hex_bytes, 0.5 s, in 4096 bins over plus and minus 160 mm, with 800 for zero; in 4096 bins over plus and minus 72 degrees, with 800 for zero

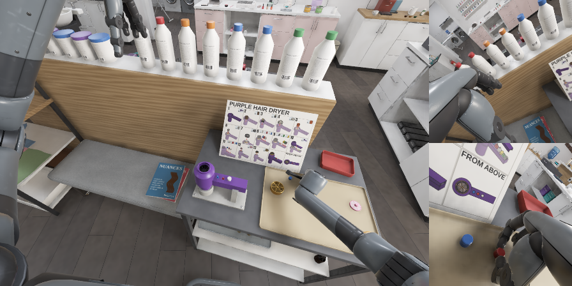R 428 780 427, 1 100 3, 68 -3 73, 3, tips 17 31 107, 25 58 108, 6 44 68, -13 40 60. L -198 154 456, 0 100 0, -10 0 -99, 96, tips 17 13 122, 29 -106 123, 6 -107 125, -18 -107 121. Base. Camera 1625, 0 75 66, 100 0 0

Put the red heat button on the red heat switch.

806803754800800800FFF8008008008008008008008017D47FF80D7F1800800800800800800000800800800800800800800800800800800800800800800
